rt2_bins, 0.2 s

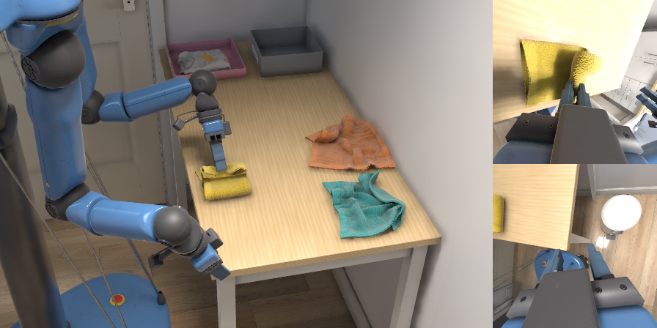R 348 -334 80, 41 32 -85, 30 -93 -21, 50. L 421 31 67, 10 -53 -84, -5 -85 53, 11. Base. Camera 210 -1325 1093, 16 79 -60, 98 -20 0

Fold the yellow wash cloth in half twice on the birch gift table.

0 128 128 128 128 128 128 120 128 136 121 120 131 126 231 128 128 128
